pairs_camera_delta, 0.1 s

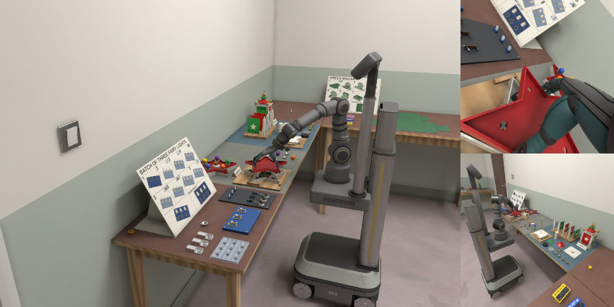R 182 66 1960, -2 93 37, -100 -4 4, 81, tips 13 -23 97, 18 100 98, 4 98 99. Base. Camera 1640, -1 -93 -37

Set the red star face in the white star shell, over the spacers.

position x=-2 y=+2 z=+1 thumb thumb_x=+0 thumb_y=+6 thumb_z=+2 index index_x=+0 index_y=-14 index_z=+5 middle middle_x=+0 middle_y=-7 middle_z=+2
